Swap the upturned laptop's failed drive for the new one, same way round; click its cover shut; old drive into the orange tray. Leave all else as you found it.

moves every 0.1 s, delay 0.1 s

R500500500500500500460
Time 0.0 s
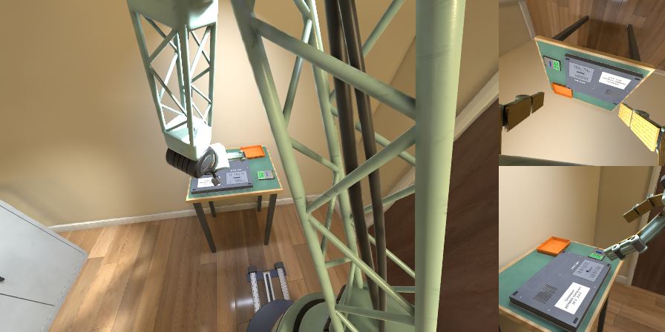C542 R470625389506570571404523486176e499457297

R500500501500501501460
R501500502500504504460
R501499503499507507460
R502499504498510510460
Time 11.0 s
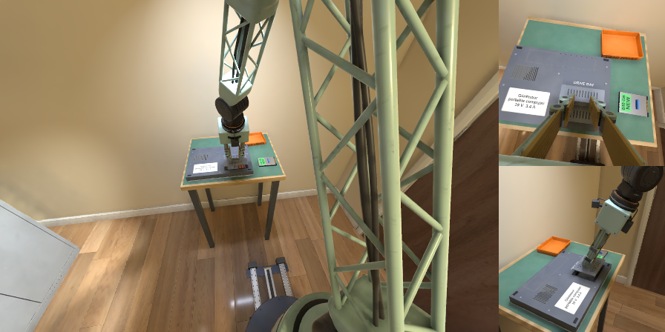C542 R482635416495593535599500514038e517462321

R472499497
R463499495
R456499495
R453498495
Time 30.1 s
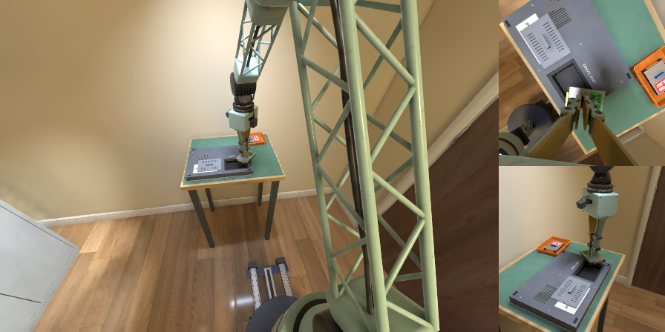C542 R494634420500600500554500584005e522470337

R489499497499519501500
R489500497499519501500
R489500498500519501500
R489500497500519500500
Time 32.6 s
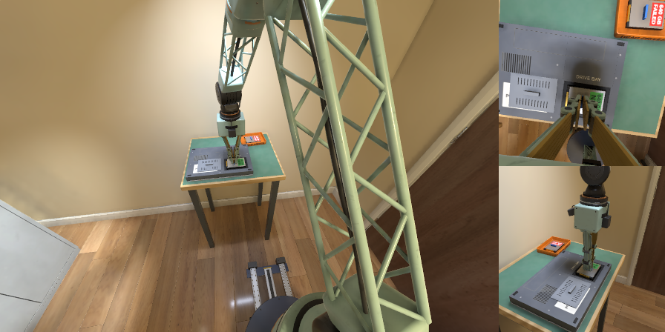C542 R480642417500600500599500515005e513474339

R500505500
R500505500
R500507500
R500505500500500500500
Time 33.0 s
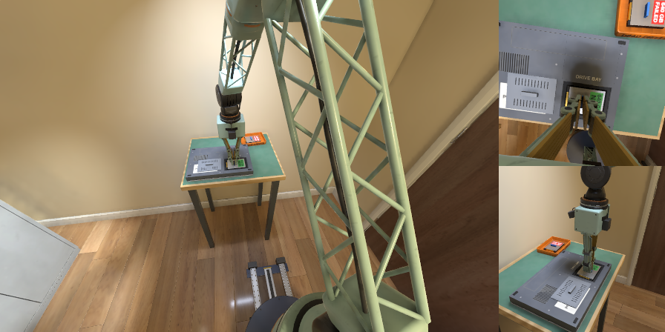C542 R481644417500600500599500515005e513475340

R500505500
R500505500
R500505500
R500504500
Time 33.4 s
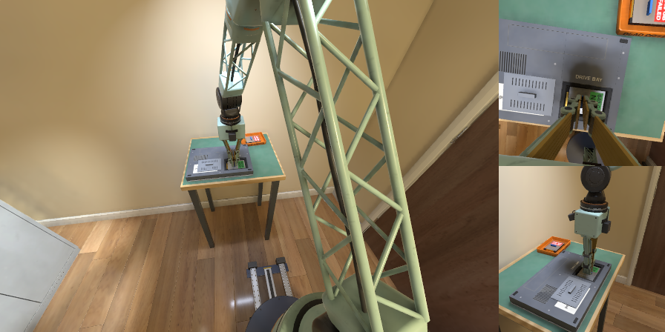C542 R481646417500600500599500515005e512476341

R500503500
hold
hold
R500500500500500500500
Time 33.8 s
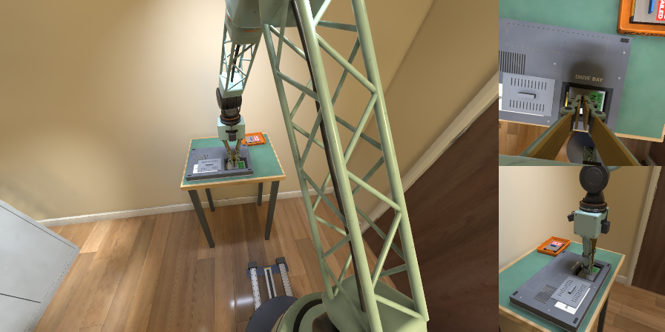C542 R481647417500600499599500515005e512477342

hold
hold
hold
R500500500500500500518
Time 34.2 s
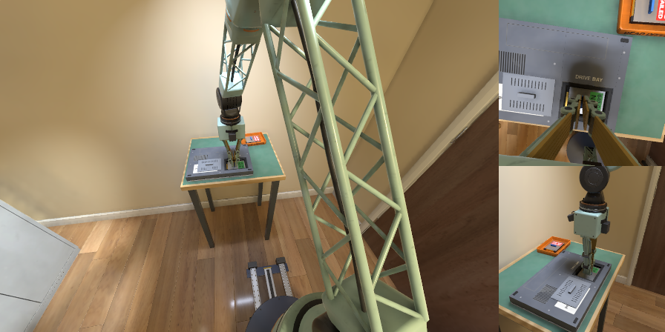C542 R481647417500600499599500515005e512477342

hold
hold
hold
hold
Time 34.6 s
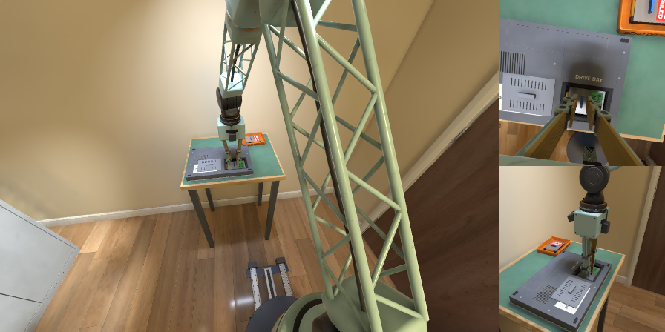C542 R481647417500600499599500515024e512477342

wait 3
R500493500
R499485500501500500500
R498473500
R494466499502500500536
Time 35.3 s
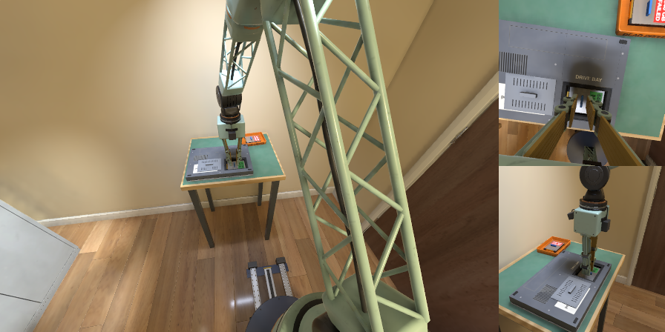C542 R480644417500600500599500515024e513475340

R479468497507500501500
R463477495512500502500
R452489494515500502500
R451495495516500502500
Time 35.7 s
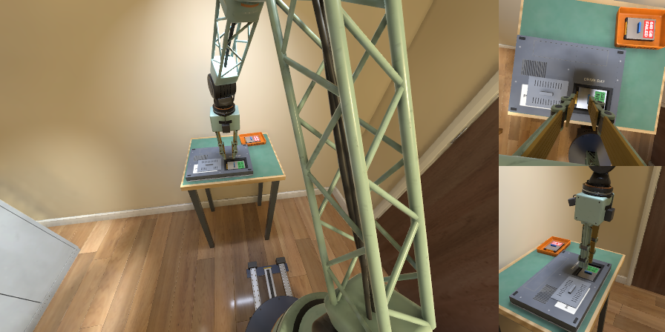C542 R472632416498600509599500515041e512468329

R454498495515500502500
R460498495513500503500
R470498496510499503500
R480500497507499502500
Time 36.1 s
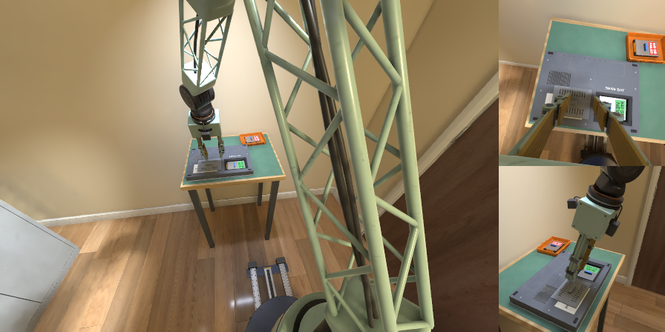C542 R454630414497596529599499514060e503465320

R490500499
hold
R500500500500500501500
hold
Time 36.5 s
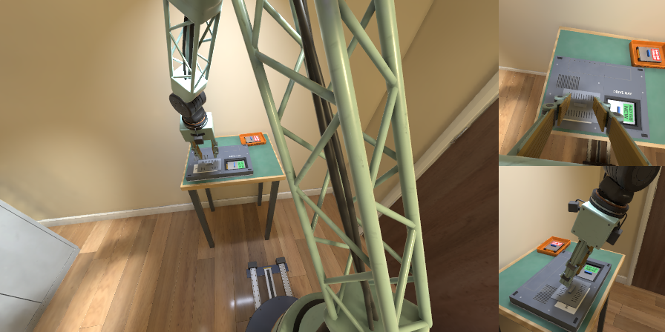C542 R448630413495593535599499515060e500465317

hold
hold
hold
R500509499
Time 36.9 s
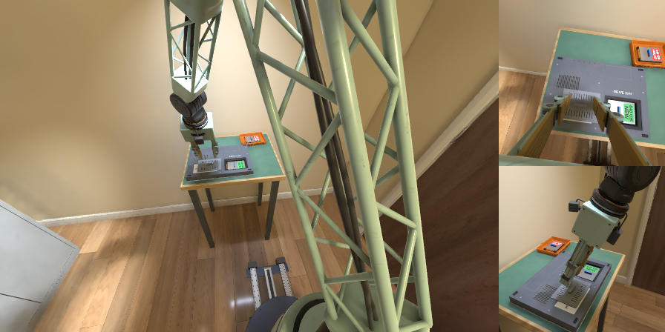C542 R448630413495593536599500515060e501465317

R499517499
R499521500
R499518500
R500516499
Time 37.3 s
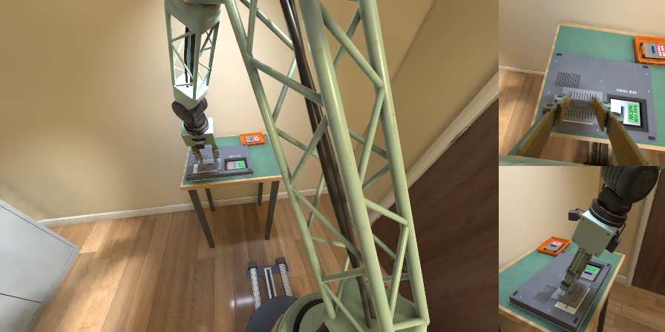C542 R448636413495593535599500515060e499467320

R499514500
R500508500
hold
hold
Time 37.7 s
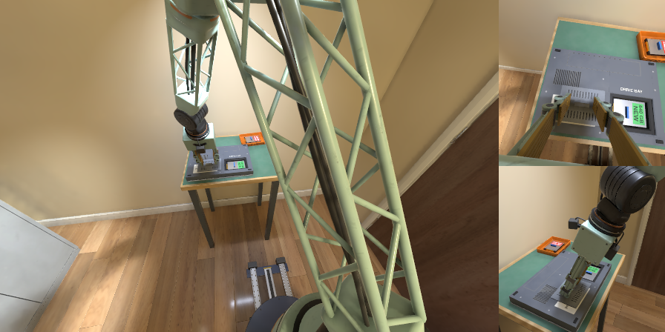C542 R448641413495593536599500515060e496470323

R500500499500500500460
R500500500500500500460
R500500500500500500460
R500501500500500500460
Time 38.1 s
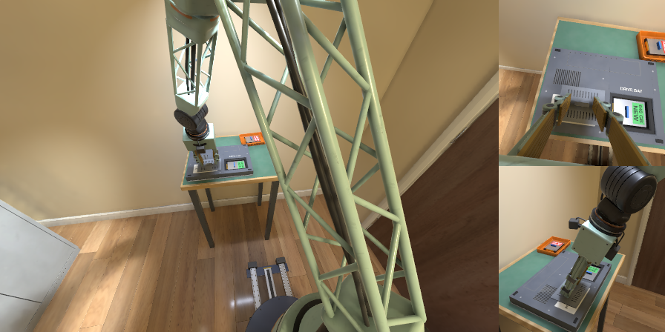C542 R448641413495593536599500515054e496470323

R500500500500500500460
R500500500500500500490
R500500500500500500490
R500500500500500500490
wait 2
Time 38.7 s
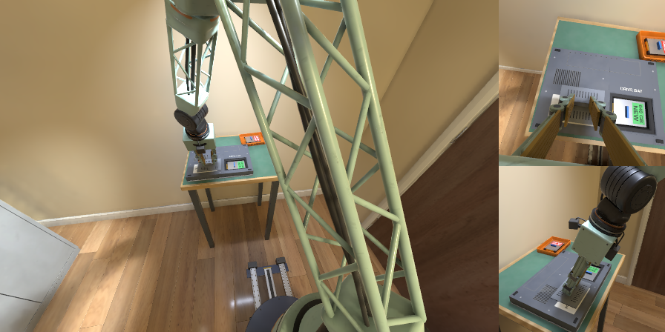C542 R448641413495593536599500515038e496470323

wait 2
R502492500
R506484501
R521483502
R537490504
